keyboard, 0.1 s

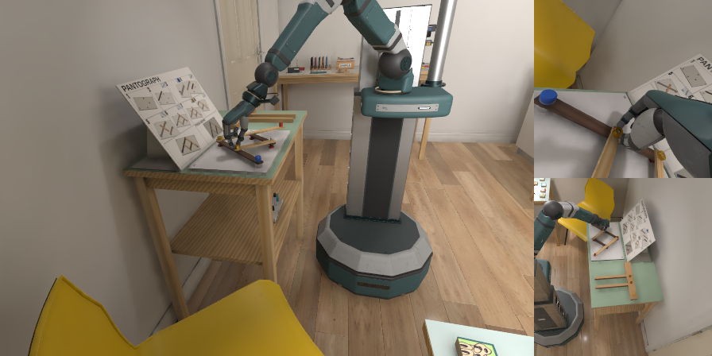R -120 323 885, -5 100 -3, -93 -6 -37, 0, tips 1 39 122, 16 60 126, 7 44 70. Base. Camera 1174, -3 46 89, 100 7 0

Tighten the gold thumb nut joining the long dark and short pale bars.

> z4 thumb -1 -3 0 index 1 4 0
